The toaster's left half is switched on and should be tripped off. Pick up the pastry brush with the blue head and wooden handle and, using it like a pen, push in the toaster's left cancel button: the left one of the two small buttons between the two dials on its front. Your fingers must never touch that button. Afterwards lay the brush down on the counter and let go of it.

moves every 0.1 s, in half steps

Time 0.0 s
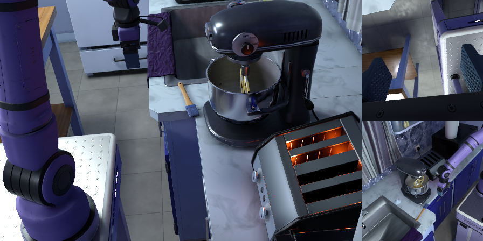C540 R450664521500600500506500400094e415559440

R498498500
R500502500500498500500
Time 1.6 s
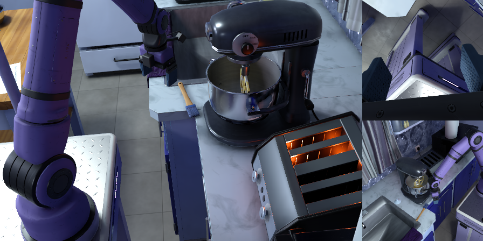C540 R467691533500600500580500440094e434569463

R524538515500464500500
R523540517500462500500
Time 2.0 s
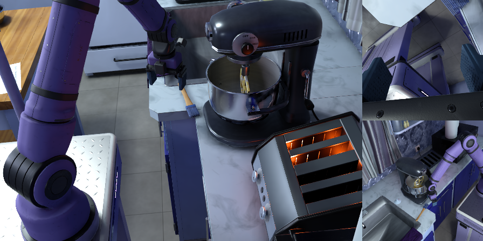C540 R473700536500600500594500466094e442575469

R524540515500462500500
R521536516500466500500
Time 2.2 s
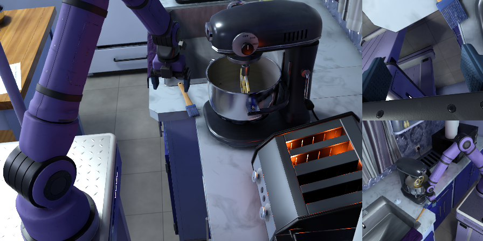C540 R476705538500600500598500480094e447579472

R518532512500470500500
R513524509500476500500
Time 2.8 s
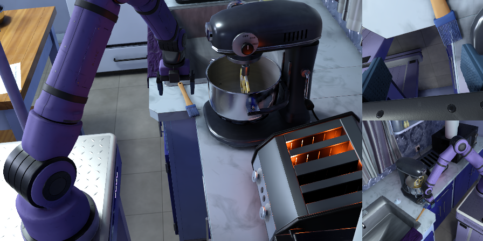C540 R479710540500600500600500496094e453583475

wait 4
R496496497
hold
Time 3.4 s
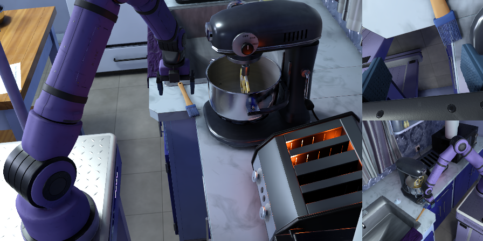C540 R478710540500600500600500496094e452583475

hold
R498500500500500500495
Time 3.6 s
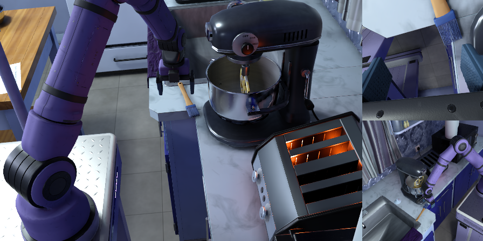C540 R478710540500600500600500496094e452583475

R498504508500496500500
R502512519500492500485
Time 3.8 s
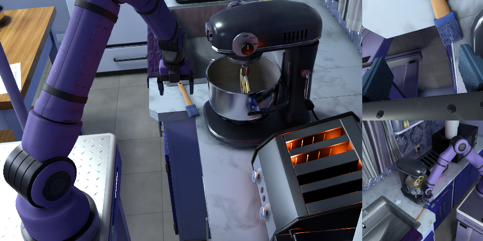C540 R478711541500600500600500497089e453584475

R509526536500486500500
R514536554502478500483
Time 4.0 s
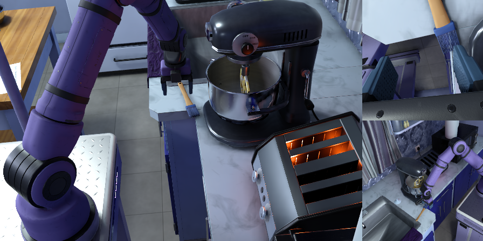C540 R480713545500600500600500502076e455587479

R516546564502474500500
R517552567500474500489
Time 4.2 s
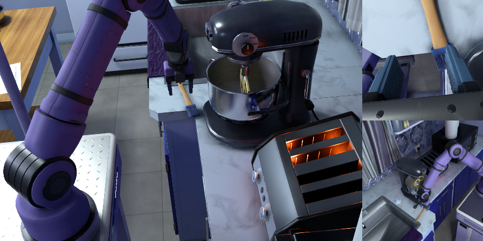C540 R481717550500600500600500509059e459593483

R513552556500478500500
R509544538502484500496
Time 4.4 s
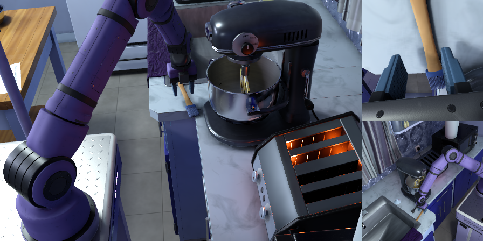C540 R483723557500600500598500519048e462601489

R504534519502490498500
R501524506
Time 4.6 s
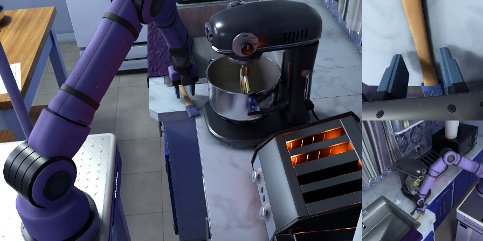C540 R484728561499600500597501524044e464605491

R498514502
R498508500500500500500
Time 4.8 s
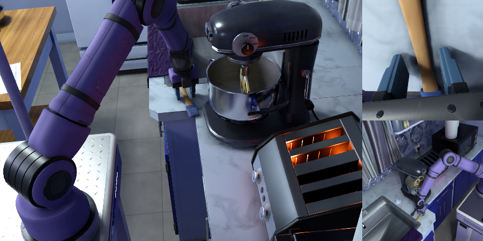C540 R484731561500600500597500525044e464606492

hold
hold
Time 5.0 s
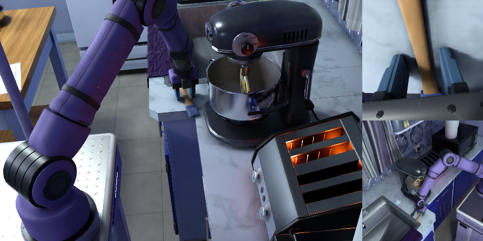C540 R484732561500600500597500525044e464606492

hold
R498498498500500500460
R498498498500500500460
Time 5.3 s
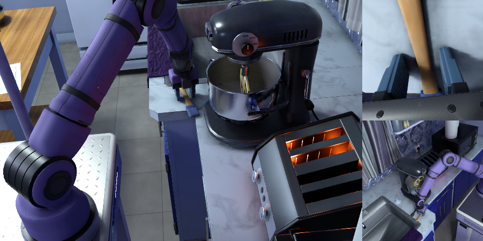C540 R484732561500600500597500525043e464606492

R498498500500500500460
R498498500500500500479
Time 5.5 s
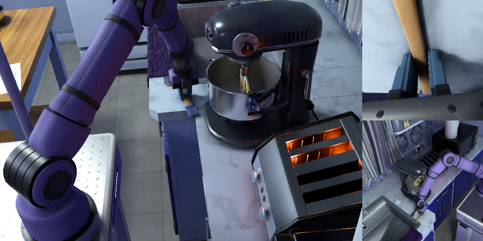C540 R484732561500600500597500525018e464606492

hold
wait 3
R498490498
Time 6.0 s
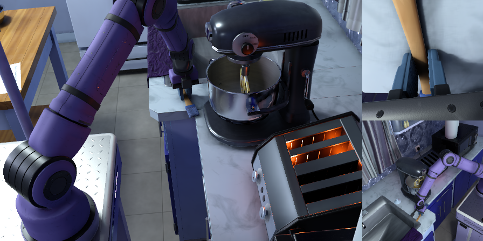C540 R484732561500600500597500525018e464606492

R497480495500502500500
R491468486500508500500
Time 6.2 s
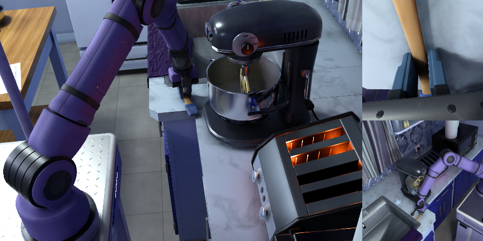C540 R484730561500600500597500525018e464605492

R485458473500514500500
R478454455500520500500
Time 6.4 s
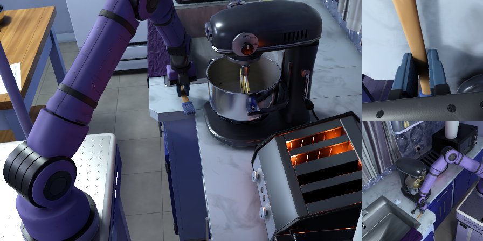C540 R483726558500600500598500520018e462601489

R473454440500528500500
R472458427500534500500
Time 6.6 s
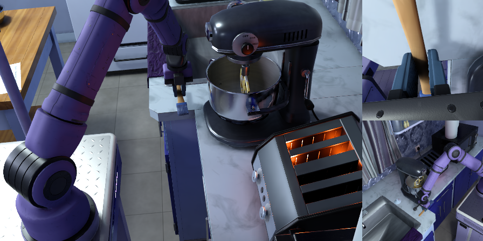C540 R480721552500600501600500509018e458594485

R474464417498536500500
R478470414498536500500
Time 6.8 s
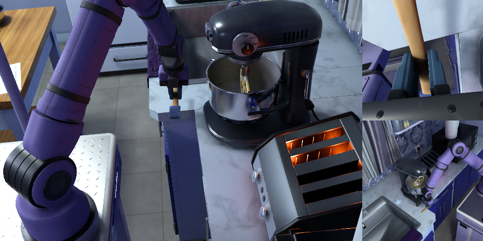C540 R477717543500600500600500495018e454588480

R481472413500536500500
R485472411500538500500
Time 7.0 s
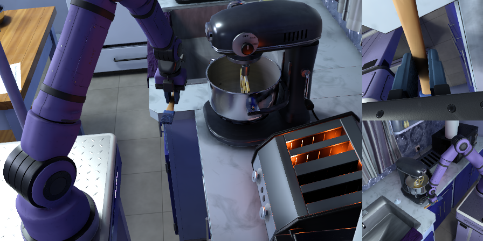C540 R475713531500600501597500478018e451582474

R491476411498538500500
R496478409498536500500
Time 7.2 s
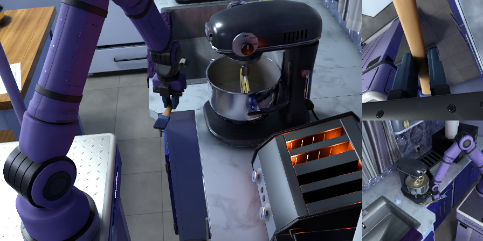C540 R474711521500600500593500464018e448577469

R499478410500536500500
R505480411500536502500
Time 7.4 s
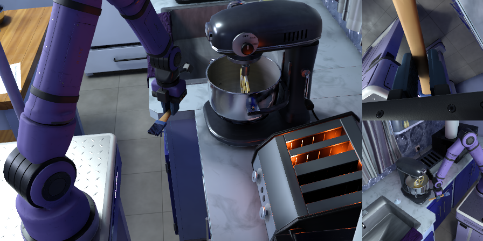C540 R475709512500600501587500451018e445573463

R512482411498536502500
R516484411498536500500
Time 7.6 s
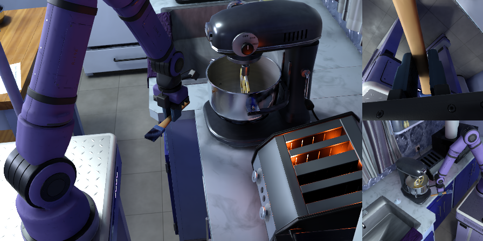C540 R476707502500600500579500439018e444570458

R520484412500538500500
R525484415500536500500
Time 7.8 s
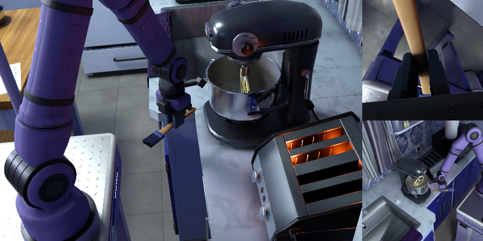C540 R479706492500600501570501428018e442568452

R531486416498536500500
R539488418498538500500
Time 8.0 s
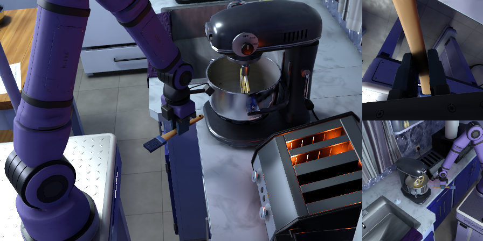C540 R482705485500600500562500422018e442566448

R544488421500538500500e499492473
R549488426500536500500e504496478
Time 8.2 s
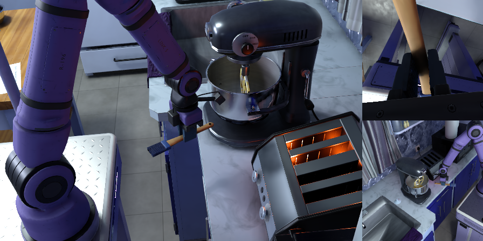C540 R488703474499600501547501412018e442565444

R552490431498536500500e513500478
R551492439498532500500
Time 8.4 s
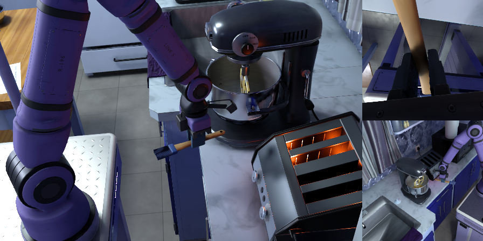C540 R494703467499600500534500406018e443565442

R544494452500526500500
R533494468500520498500
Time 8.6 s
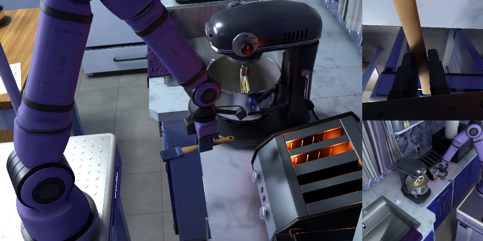C540 R498702463499600500527501404018e445566440

R520496482498512498500
R508496491
